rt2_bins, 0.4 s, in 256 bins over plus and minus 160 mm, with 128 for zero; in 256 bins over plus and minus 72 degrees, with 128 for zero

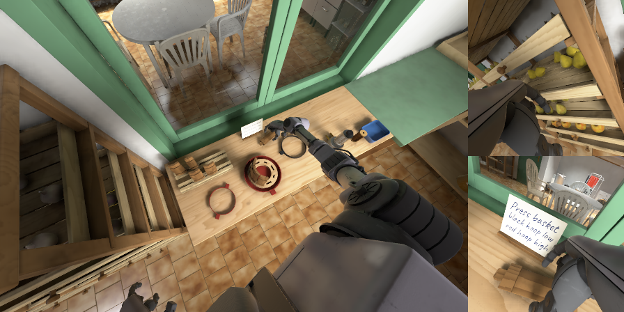R 426 -541 36, 1 26 -97, 99 -14 -2, 39, tips 15 10 124, 24 83 125, 5 44 74, -11 40 66, -27 38 59. L 230 349 225, 16 8 -98, -89 -42 -17, 34, tips 15 -12 124, 23 -80 125, 5 -43 74, -11 -40 66, -27 -38 60. Base. Head -41 68. Camera 203 -38 917, 28 -25 -93, -66 -75 0

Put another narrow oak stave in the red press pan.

0 128 129 113 128 128 128 171 128 130 128 128 124 128 128 128 128 128 128 128 128 128 128 128 128 128 128 128 128 164 128 128 128 128 128 128 128 128 128 128 128 128 128 128 128 128 128 128 128 128
